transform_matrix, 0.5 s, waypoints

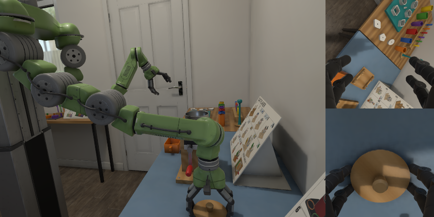R 648 -296 15, 0 0 -100, -97 23 0, 93, tips 19 -53 146, 18 55 147, -18 55 147, -18 -54 147. L 513 430 328, 52 27 -81, 72 38 59, 98, tips 19 57 147, 18 -57 147, -18 -57 147, -18 57 147. Base. Camera 544 -840 466, -3 98 -21, 100 1 -8
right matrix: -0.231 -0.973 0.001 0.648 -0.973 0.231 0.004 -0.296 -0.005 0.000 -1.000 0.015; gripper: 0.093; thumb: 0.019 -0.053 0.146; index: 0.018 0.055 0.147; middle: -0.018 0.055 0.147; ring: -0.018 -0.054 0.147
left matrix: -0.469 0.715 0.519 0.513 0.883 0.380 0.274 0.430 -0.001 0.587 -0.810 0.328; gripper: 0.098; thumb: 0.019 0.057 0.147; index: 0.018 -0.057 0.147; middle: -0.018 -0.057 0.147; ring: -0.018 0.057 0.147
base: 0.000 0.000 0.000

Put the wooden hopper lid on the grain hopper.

right matrix: -0.231 -0.973 0.004 0.648 -0.973 0.231 0.004 -0.296 -0.005 -0.002 -1.000 0.015; gripper: 0.074; thumb: 0.019 -0.041 0.148; index: 0.018 0.026 0.145; middle: -0.018 0.026 0.145; ring: -0.018 -0.023 0.145
